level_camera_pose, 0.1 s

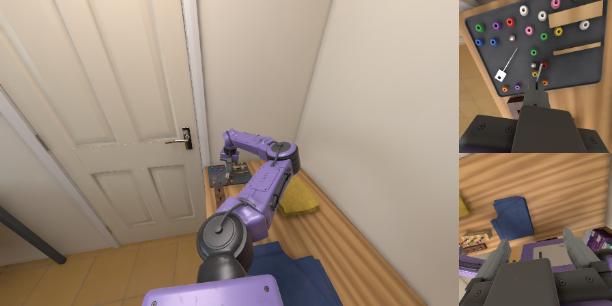R 299 138 -11, 0 100 0, 10 0 -99, 94. L -4 556 680, -5 100 3, 97 6 -23, 2. Base. Head 84 33. Camera 635, 0 55 84, 100 0 0
R575535247500600500510500401094 L499639420495600503597506477002 B500500500 E500500

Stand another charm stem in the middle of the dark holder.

L493636417496599517593510464000
